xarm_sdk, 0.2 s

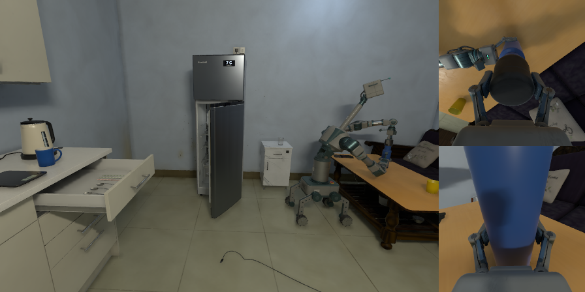R 751 136 92, 64 77 -1, 77 -64 1, 72. L 741 125 279, -1 -1 -100, 78 63 -1, 71. Base. Camera -1040 -2142 834, 0 97 -26, 100 0 0
right.set_servo_cartesian([751.0, 135.7, 91.6, 133.2, -89.3, 96.8])
right.set_gripper_position(641)
left.set_servo_cartesian([740.9, 124.8, 279.3, -179.3, 0.1, 128.8])
left.set_gripper_position(630)
base.move(0.0, 0.0, 0.0)

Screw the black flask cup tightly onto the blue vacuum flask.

right.set_servo_cartesian([751.1, 135.2, 91.5, 147.9, -89.3, 82.0])
right.set_gripper_position(555)
left.set_servo_cartesian([741.0, 124.6, 269.8, -179.3, 0.1, 128.7])
left.set_gripper_position(546)
base.move(0.0, 0.1, 0.0)
